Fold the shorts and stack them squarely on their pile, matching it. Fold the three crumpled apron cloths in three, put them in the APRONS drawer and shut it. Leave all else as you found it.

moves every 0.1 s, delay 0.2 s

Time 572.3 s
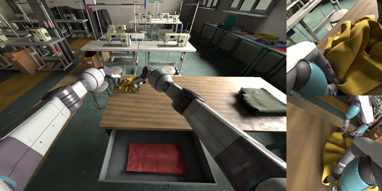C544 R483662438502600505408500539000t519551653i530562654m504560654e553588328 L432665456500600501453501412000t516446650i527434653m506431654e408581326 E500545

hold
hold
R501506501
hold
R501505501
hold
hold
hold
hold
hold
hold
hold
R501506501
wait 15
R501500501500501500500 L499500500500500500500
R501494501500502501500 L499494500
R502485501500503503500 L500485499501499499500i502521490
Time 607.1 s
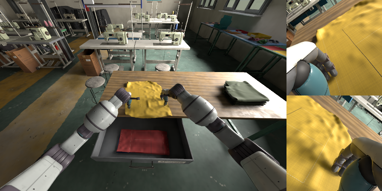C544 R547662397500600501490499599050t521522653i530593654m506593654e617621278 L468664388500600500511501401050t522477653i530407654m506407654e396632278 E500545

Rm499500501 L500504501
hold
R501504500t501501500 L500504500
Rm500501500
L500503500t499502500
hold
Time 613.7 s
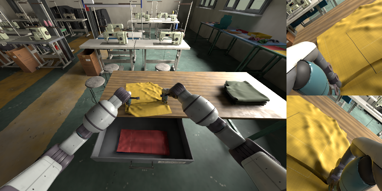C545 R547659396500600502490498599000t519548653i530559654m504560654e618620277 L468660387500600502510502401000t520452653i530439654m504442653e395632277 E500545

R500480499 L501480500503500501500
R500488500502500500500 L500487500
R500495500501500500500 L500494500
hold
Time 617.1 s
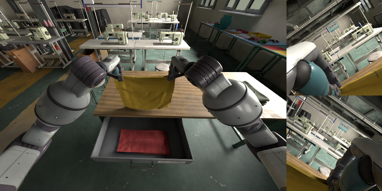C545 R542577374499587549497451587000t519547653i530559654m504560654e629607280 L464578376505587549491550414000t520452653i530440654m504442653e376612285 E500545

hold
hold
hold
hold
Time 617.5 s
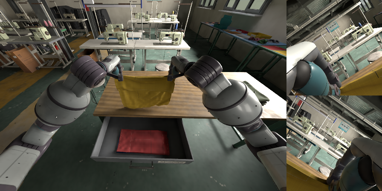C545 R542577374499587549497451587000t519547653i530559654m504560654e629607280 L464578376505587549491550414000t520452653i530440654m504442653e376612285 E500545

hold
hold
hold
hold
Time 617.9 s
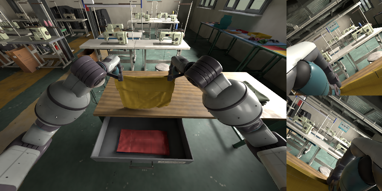C545 R542577374499587549497451587000t519547653i530559654m504560654e629607280 L464578376505587549491550414000t520452653i530440654m504442653e376612285 E500545

hold
hold
hold
hold
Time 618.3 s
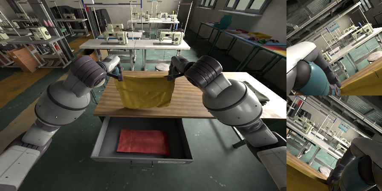C545 R542577374499587549497451587000t519547653i530559654m504560654e629607280 L464578376505587549491550414000t520452653i530440654m504442653e376612285 E500545

hold
hold
hold
hold
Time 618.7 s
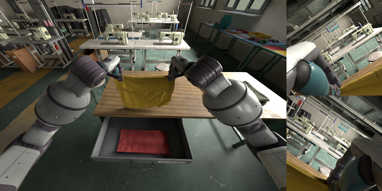C545 R542577374499587549497451587000t519547653i530559654m504560654e629607280 L464578376505587549491550414000t520452653i530440654m504442653e376612285 E500545

hold
hold
hold
hold
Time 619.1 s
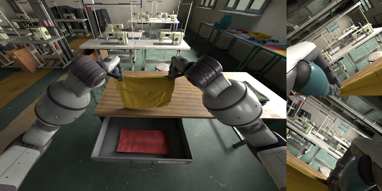C545 R542577374499587549497451587000t519547653i530559654m504560654e629607280 L464578376505587549491550414000t520452653i530440654m504442653e376612285 E500545

hold
hold
hold
hold
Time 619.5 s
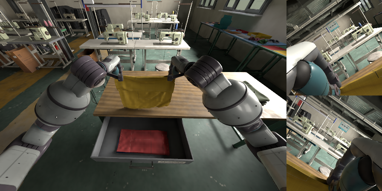C545 R542577374499587549497451587000t519547653i530559654m504560654e629607280 L464578376505587549491550414000t520452653i530440654m504442653e376612285 E500545

hold
R500505503 L500500504501500500500
R501510508 L500500509
R501515514501500501500 L500502516
R501516520 L501504522
R501516525 L501510526
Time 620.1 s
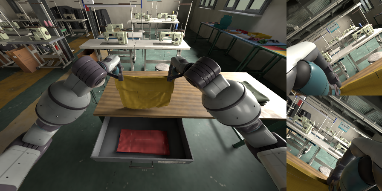C545 R542578375499587549497451587000t519547653i530559654m504560654e629608280 L464578378505586550491550414000t520452653i530440654m504442653e376612286 E500545

R501513528 L501513527
R500512527 L501514527
R500512526 L501513526
R501512526 L501513526
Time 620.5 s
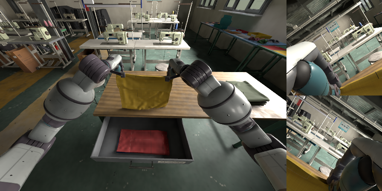C545 R542585385498587550497450587000t519547653i530559654m504560654e626610279 L464581388505587550491550414000t520452653i530440654m504442653e379612288 E500545

R501512526e495501506 L501512526e504501504
R500510520 L500510521
R500507513 L500506514
R500503506 L500503506
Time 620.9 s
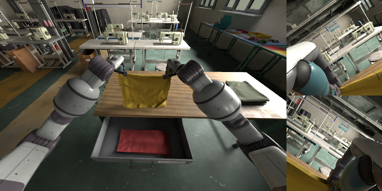C545 R542590396498587550497450587000t519547653i530559654m504560654e623611282 L465587399505587550491550414000t520452653i530440654m504442653e382613290 E500545

hold
hold
hold
hold
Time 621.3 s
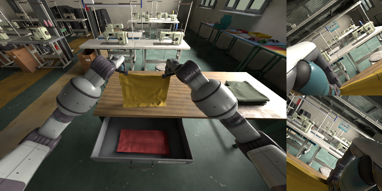C545 R542591399498587550497450586000t519547653i530559654m504560654e622611283 L464588402505586550491550414000t520452653i530440654m504442653e383613290 E500545

hold
hold
hold
hold
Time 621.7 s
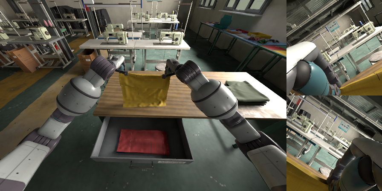C545 R542591399498586550497450586000t519547653i530559654m504560654e623611282 L464588402505586550491550414000t520452653i530440654m504442653e383613290 E500545

R500504505500499500500 L500504503
R499508510 L500508508500499499500
R499513516500498500500 L499512513
R498515519500498500500 L498515516500498500500
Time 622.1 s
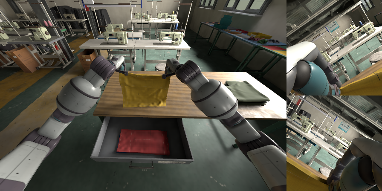C545 R542592400498586550497450586000t519547653i530559654m504560654e622611283 L464589403505586550491551414000t520452653i530440654m504442653e383613290 E500545

R498518523500497500500 L498518518500497500500
R498519524500497500500 L498520520500497500500
R499520524500497500500 L498520521500497500500
R499521524501497500500 L499521521501497500500
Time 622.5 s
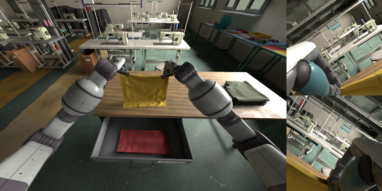C545 R542598407496587550494450587000t519547653i530559654m504560654e620612284 L464595409504587550494550414000t520452653i530440654m504442653e386616290 E500545

R499522524e494501504 L499523521
R499522524e492502505 L499523521500499500500
R499521523 L499523521500499500500
R499524523 L499524521
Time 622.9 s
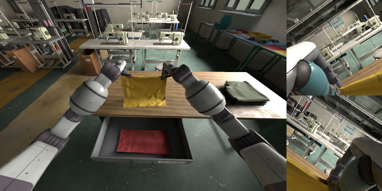C545 R541607417495587549491450586000t519547653i530558654m504560654e617613286 L463604417503587550497550413000t520452653i530440654m504442653e390618291 E500545

R499524522 L499525521e507503502
R499522521 L499524521e506501503
R499520518 L499523518
R499518515 L499520515
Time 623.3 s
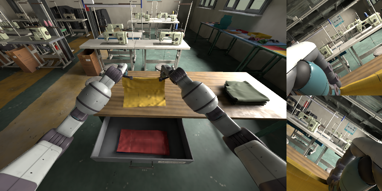C545 R541616427495587549491450586000t519547653i530558654m504560654e612615289 L463614426502587550498550413000t520452653i530440654m504442653e394619292 E500545

R499514511 L500516511
R500509508 L500512508
R500505504
L500502501
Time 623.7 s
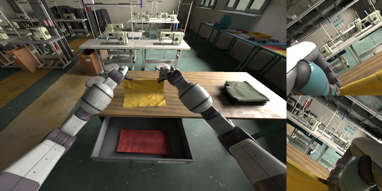C545 R540624434495587550491450586000t519547653i530558654m504560654e608616290 L463623433502587550498550413000t520452653i530440654m504442653e397620293 E500545

hold
hold
hold
hold
hold
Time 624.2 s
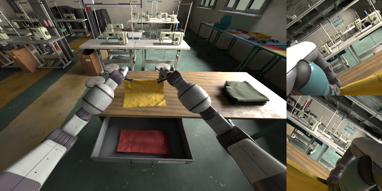C545 R540625435495587550491450586000t519547653i530558654m504560654e608617291 L463624434502587550498550413000t520452653i530440654m504442653e398621293 E500545

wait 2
R500501498500499500500 L499504496
R500503496 L499508493
R500506493 L499513489
R500508492 L500515487
R501512491 L500520486
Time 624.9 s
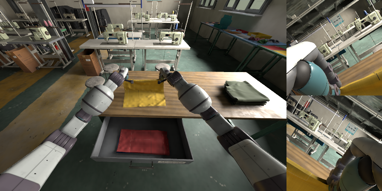C545 R540626434494587550490450586000t519547653i530558654m504560654e608617290 L463627432502587550498550413000t520452653i530440654m504442653e397622292 E500545

R501514492500500501500 L500523486501500501500
R500517492501500501500 L501523487502500501500e497511483
R500516491502500500500 L501522486502500500500
R500512486503500500500 L501515481502500500500
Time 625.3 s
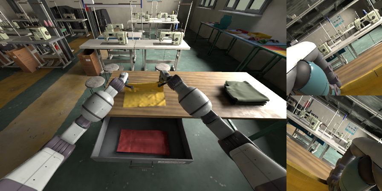C545 R541631430494587550490450586000t519547653i530558654m504560654e609619286 L462635426501586551497551414000t520452653i530440654m504442653e396626286 E500545

R501508480503500500500 L501510475503500500500
R502505476503500501500 L501505472503500500500
R502504475503500501500e510509478 L501504471503500500500
R501504475503500500500 L501503472503499500500
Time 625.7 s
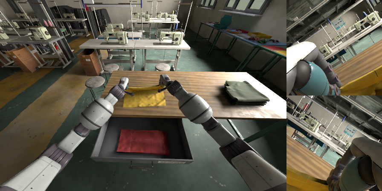C545 R541636424494585553490447584000t519548653i530558654m504560654e610624280 L463640417502584554497554416000t520452653i530440654m504442653e394631277 E500545

R501504476504500500500 L502505473503499500500
R501504477 L502504476503500500500e495508477
R502504479503500500500 L501502479503500500500e494506480
R501502484 L500501483503500500500e496504484
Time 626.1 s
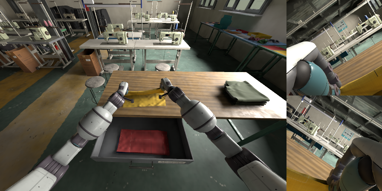C545 R541637414493582557491442581000t519548653i530558654m504560654e613628270 L463642406502582557498558418000t520452653i530440654m504442653e392636267 E500545

R500503488502500501500 L501503487
R500500494 L500500494
R500501498500500500500
hold
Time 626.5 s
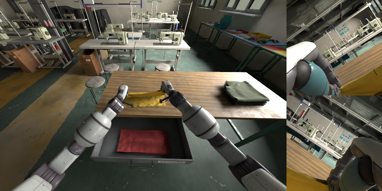C545 R541638408492580560491440579000t519548653i530558654m504560654e615631263 L464642400502580560497560420000t520452653i530440654m504442653e390638260 E500545

hold
hold
hold
hold
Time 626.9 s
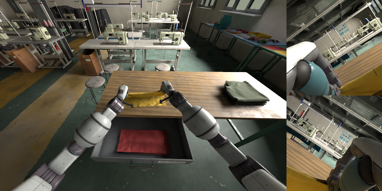C545 R542638407493580559491440580000t519548653i530558654m504560654e615631262 L464642399502580560497560420000t520452653i530440654m504442653e390638259 E500545

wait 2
R500501499 L500500499
R500502496501500500500 L500502495501500500500
R500505491502500500500 L501504491502500500500
R500509485503500500500 L501507485503500500500
R501512481503501501500 L502509481503500500500
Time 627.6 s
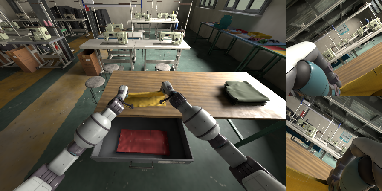C545 R542638406493580560491440579000t519548653i530558654m504560654e615632261 L464643398502580560497561420000t520452653i530440654m504442653e390639258 E500545

R501514480504501501500 L501512478504499500500
R501515481504500500500 L501513480504499500500
R501517482504500500500e496511474 L501515481504500500500
R501518483504500501500 L502514483504500500500
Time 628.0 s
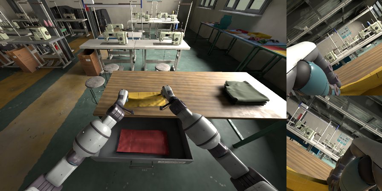C545 R542643399492577564492436576000t519548653i530558654m504560654e613636252 L464646391502577564498564423000t520452653i530440654m504442653e391642250 E500545

R500520483504500501500 L501516484504500500500e505508475
R501520484504500500500 L501516485504500500500e507508476
R501520486504501500500 L500518486504500500500e509508476
R500520488504501500500 L501518488504499500500
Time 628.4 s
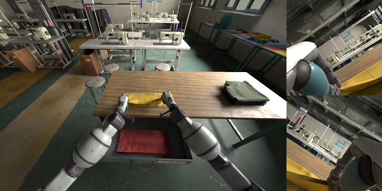C545 R542650392492573568492432573000t519548653i530558654m504560654e611641241 L464652384502573568498568427000t520452653i530440654m504442653e393646239 E500545

R500517491503500500500 L500514492503499500500
R501512495502500500500 L501510495502500500500
R501506498
hold
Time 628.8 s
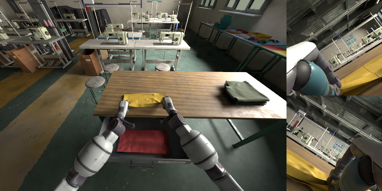C545 R542657388492570571492429570000t519548653i530558654m504560654e604646231 L464658379502570572498572430000t520452653i530440654m504442653e397649230 E500545

hold
hold
R499500495 L499501496
R499500490500501500500 L499501493
R499501484500502500500 L498502488500501500500
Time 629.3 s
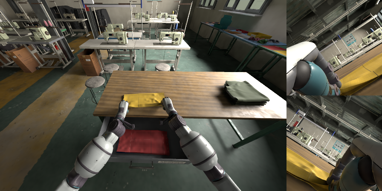C545 R542658387492570571492428569000t519548653i530558654m504560654e603647229 L465659379502569572498572431000t520452653i530440654m504442653e398649228 E500545

R498501481501502500500 L498501486
R498501477501502501500 L497501483500502499500
R498501476500503500500 L498501481e490496483
R498501475 L497501480500501500500
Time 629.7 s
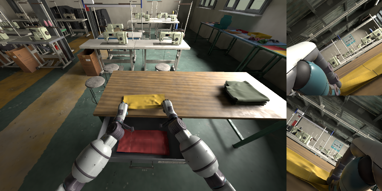C545 R542658380494569572494428569000t519548653i530558654m504560654e601649223 L464660374503570572497572431000t520452653i530440654m504442653e396649224 E500545

R497501474500502500500e495501474 L498501479500501500500
R498501474 L498501480
R498500475501501500500 L498501479500501500500
R498500475500501500500 L498500479500501500500
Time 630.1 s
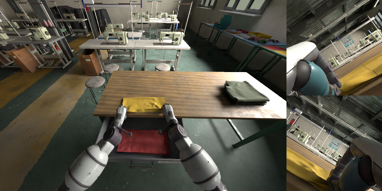C545 R541659370496570572496428569000t519548653i530558654m504560654e598650212 L463660366505570572496572430000t520452653i530440654m504442653e393647217 E500545

R498500475500502500500 L497500479500501500500
R499501477 L498500481500501500500e492494482
R498501480 L498501483
R499500485500501500500 L499500487500501500500
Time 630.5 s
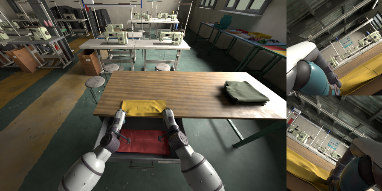C545 R540659359497569572498428569000t519548653i530558654m504560654e595650201 L462660357506570572495572431000t520452653i530440654m504442653e390646208 E500545

R499501489 L500501490500501500500
R500501494 L500500495
hold
R500499500 L500500500
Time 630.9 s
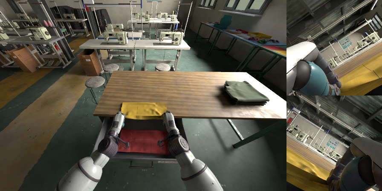C545 R540659353498569572498428569000t519548653i530558654m504560654e592650193 L462660352507569572494572431000t520452653i530440654m504442653e388644203 E500545

hold
hold
R500500500
hold
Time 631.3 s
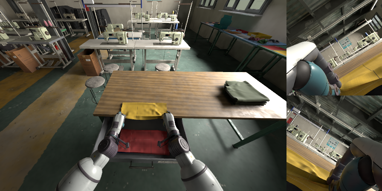C545 R540659353498569572498428569000t519548653i530558654m504560654e592650193 L462660352507569572494572431000t520452653i530440654m504442653e388644202 E500545

hold
hold
hold
hold
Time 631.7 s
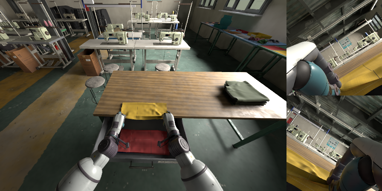C545 R540659353498569572498428569000t519548653i530558654m504560654e592650193 L462660352507569572494572431000t520452653i530440654m504442653e388644202 E500545

hold
Lt501487495i500503499m501491501
Lt498506499i499491502
Lt498508500i499491502m501490500
Li499488503m502486504
Lt500503501i500491502m502481507
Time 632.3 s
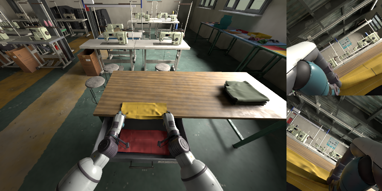C545 R540659353498569572498428569000t519548653i530558654m504560654e592650193 L462660352507569572494572431000t519451652i530438655m505435654e388644202 E500545

Li500491502m501481506
Li500491501m500480504
Lm500480503
Li500491502m500480502
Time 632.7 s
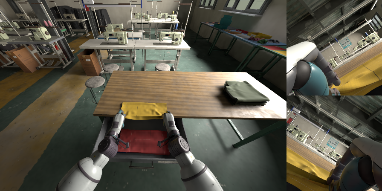C545 R540659353498569572498428569000t519548653i530558654m504560654e592650193 L462660352507569572494572431014t518458653i529432656m507415660e388644202 E500545

Li501491502m500479501
Li501491501m500479499
Li501490501m500480498
Rt502515494i499499499m501508500 Li500486501m500483497
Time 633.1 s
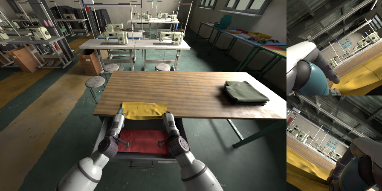C545 R540659353498569572498428569000t519548653i530558654m504560654e592650193 L462660352507569572494572431031t518458653i529424658m506390663e388644202 E500545

Rt499495499i499509502m501510500 Li500482501m500485496
Ri499509502m501510500 Li500483500m500486495
Ri499520504m502516505 Li501485499m500487494
Ri500520504m502519507 Li501490499m500487494
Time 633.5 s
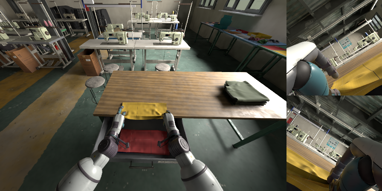C545 R540659353498569572498428569000t519550652i529564655m504566654e592650193 L462660352507569572494572431051t518458653i530407660m506366660e388644202 E500545

Ri501519503m502519506 Li501491499m500487493
Ri501515501m501520504 Li500491499m500489494
Ri501513500m500520502 Li500491499
Ri500510500m500521502 Li500491498
